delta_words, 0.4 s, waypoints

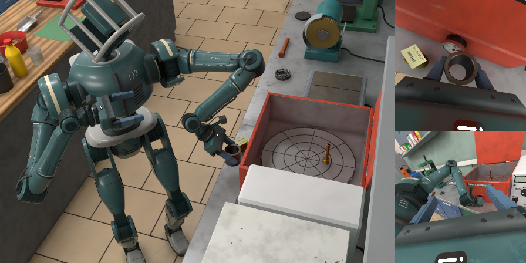R -277 892 1100, 93 8 35, 34 7 -94, 110. L 39 1183 1139, 71 68 -15, -20 -1 -98, 59. Camera 1254, -6 68 73, 100 8 0

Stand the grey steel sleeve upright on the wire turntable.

R right 0 L left 5 up 97 near 9 cw 4 close 14
